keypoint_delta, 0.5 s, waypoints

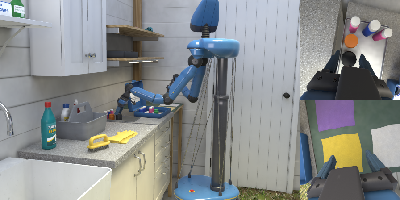R 174 426 3301, -42 90 11, 26 0 96, 94. L -256 473 2626, -41 90 12, 26 -1 97, 62. Base. Camera 538, 0 14 99, 100 -1 0

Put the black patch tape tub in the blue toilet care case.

R500500500 L500524500500500500500500500 B500500500
